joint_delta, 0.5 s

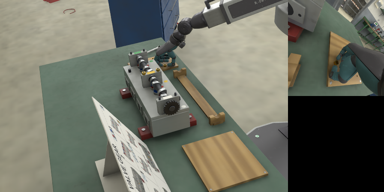R joints 32 68 64 8 -32 -12, 581 -305 -18, 0 0 -100, 90 -43 0, 8, tips 17 28 104, 18 66 105, 7 36 87, -9 31 78, -18 32 70. Torso joints 711. Base. Camera 1052 1185 850, -19 -81 -55, -95 30 -12

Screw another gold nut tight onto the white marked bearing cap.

R501498500502502498493t500505500i500496500m500500500r500500499l500500500 B500500500
